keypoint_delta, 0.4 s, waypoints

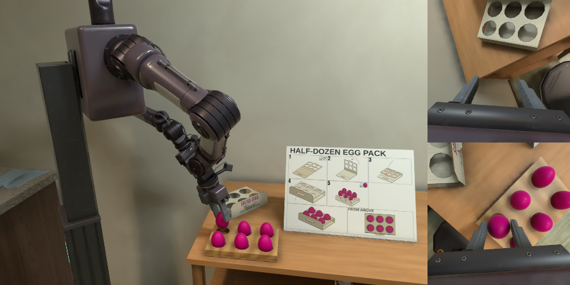R 0 595 1040, 28 96 6, 60 -13 -79, 44. L -75 558 1370, 53 85 0, -60 37 -71, 74. Base. Camera 677, -1 31 95, 100 5 0

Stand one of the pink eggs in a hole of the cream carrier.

R516450549496497507497502519 L500500500 B500500500
